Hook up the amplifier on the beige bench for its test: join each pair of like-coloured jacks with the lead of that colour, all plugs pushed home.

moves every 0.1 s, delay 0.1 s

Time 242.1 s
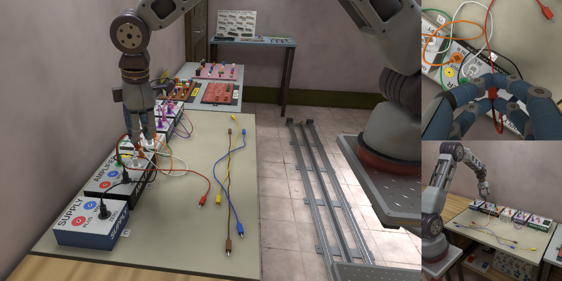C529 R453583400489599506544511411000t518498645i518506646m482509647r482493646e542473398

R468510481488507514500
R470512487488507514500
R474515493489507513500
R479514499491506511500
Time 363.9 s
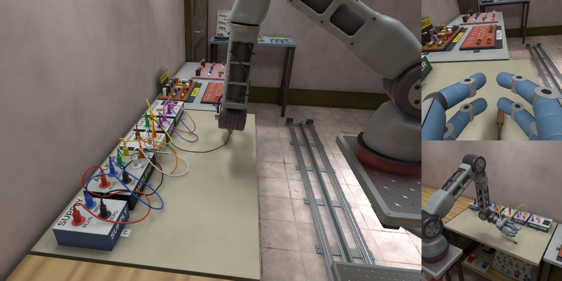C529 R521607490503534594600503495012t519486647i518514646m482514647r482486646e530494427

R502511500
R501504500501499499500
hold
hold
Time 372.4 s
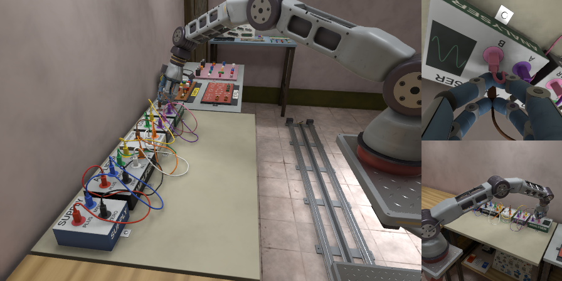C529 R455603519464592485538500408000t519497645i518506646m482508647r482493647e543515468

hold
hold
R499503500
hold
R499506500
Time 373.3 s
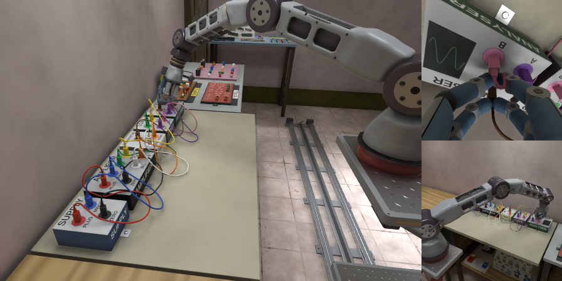C529 R455605519464592485539500408000t519497645i518506646m482508647r482493647e543516468

R498515498
R498516498
R498517498500500499500
R500513499
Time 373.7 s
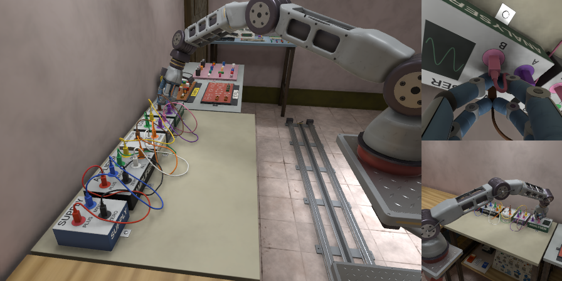C529 R454606519464592485539500408000t519497645i518506646m482508647r482493647e542518469

R501513500
hold
R501513499
R500513498m500453461
R498512498
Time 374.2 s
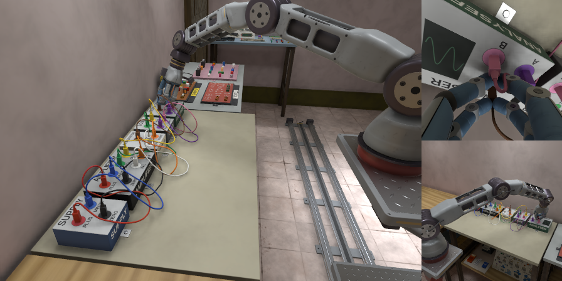C529 R454606519463592484539500408000t519497645i518506646m482508647r482493647e543517469

R498508499
R499505500
R500504500
hold
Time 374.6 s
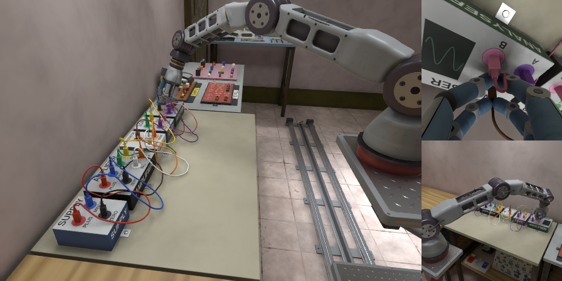C529 R454606519464592484539499408000t519497645i518506646m482508647r482493647e542518469

hold
R499502500t499531477m500454461r500545462
R499501500t499522485i500465475m500464474r500535474
Rt500502496i500490493m500488492r500511492
R499500500t500487501i500509500m500507499r500492499
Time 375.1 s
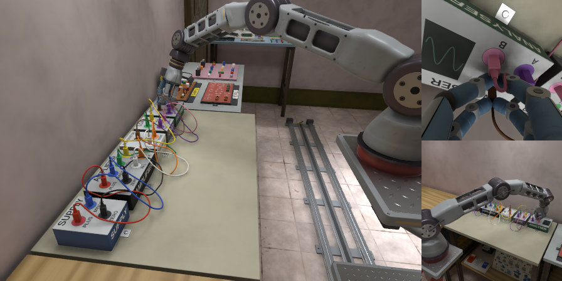C529 R454606519465592484539499408000t518497646i518506646m482508647r482493647e542518468

R500499500t500486501i500513501m500510500r500488500
R500496500i500516502m500511501r500487502
R500490500i500513502r500493502
R501484500500501500500i500509500m500502500r500498500
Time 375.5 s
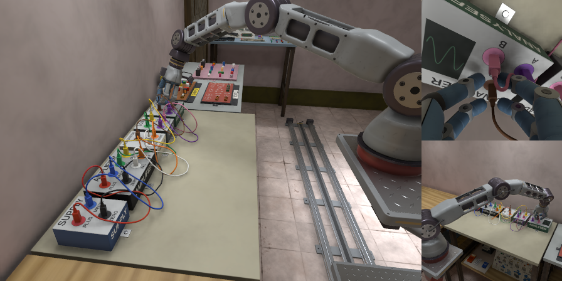C529 R454605519465592485539499408019t518482646i518517646m482518646r482482646e542517468

R503475498500504500500i500506500r500501500
R505469495500508501500t500498500i500501500m500501500r500499500
R509463489500513501500t500494500i500502500m500505500r500495500
R513461484500516500500t500491500i500504500m500509500r500491500
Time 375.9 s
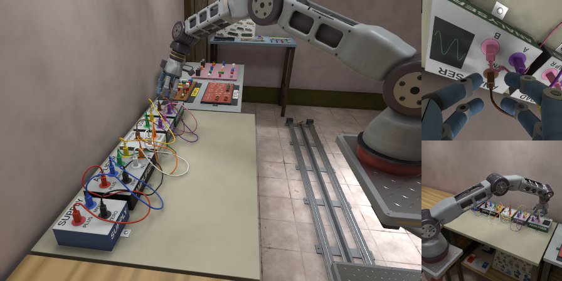C529 R455595518463592488531500405027t518481646i518524647m482519647r482481647e546503465

R516460476500517500500t500489500i500507500m500511500r500489500
R518463470500516500500t500489500i500510500m500512500r500488500
R520465464500514500500t500492500i500509500m500509500r500491500
R520469462500513500500t500495500i500506500
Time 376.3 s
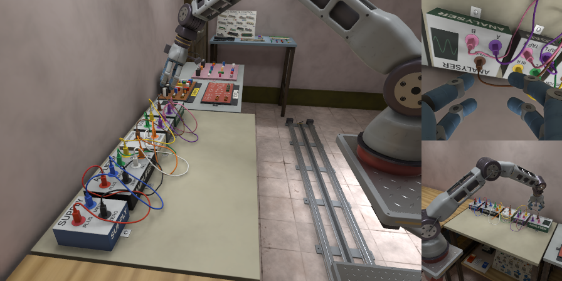C529 R462579508460592497509500400048t518468647i518531647m482532647r482468647e554480453

R519471459500511500500
R519474458500509500500
R519476458500507500500
R518478459500505500500
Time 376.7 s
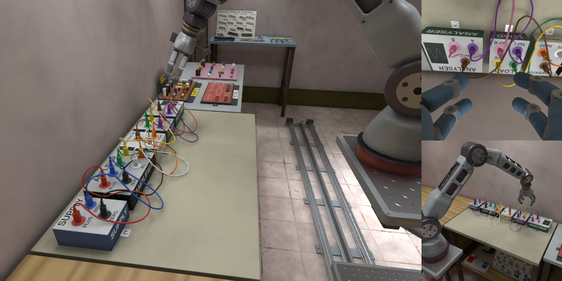C529 R470567491459591503494500400055t518465647i518535647m482535647r482465647e564464439

R516482463500504500500
R513485468499503500500
R511489475499502499500
R508492482
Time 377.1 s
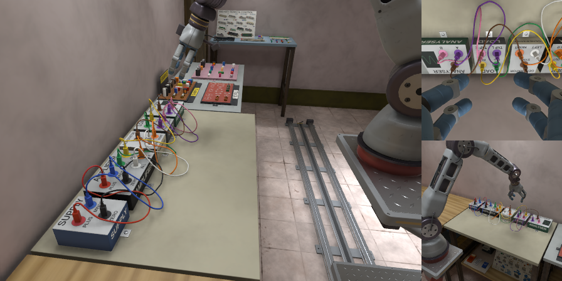C529 R476560477459591505488500401055t518465647i518535647m482535647r482465647e572455429

R504496490
hold
hold
hold
